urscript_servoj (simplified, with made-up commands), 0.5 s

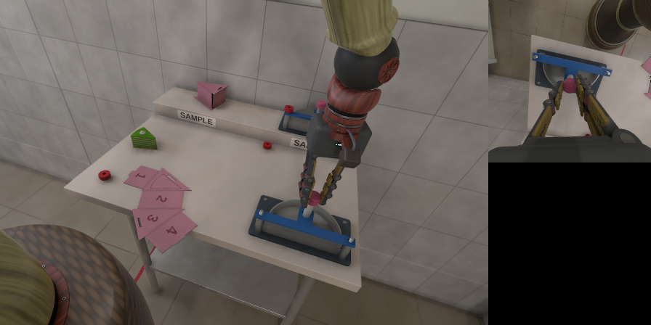R joints 25 21 13 108 0 38 -57, 515 -228 131, 0 0 -100, -53 85 0, 27. Torso joints 256. Camera 111 -290 515, 66 39 -64, 57 -82 8
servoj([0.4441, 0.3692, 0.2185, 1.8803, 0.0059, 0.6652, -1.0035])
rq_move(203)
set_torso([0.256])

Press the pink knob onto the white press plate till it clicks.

servoj([0.4427, 0.3866, 0.2348, 1.8811, 0.0060, 0.6309, -1.0023])
rq_move(255)
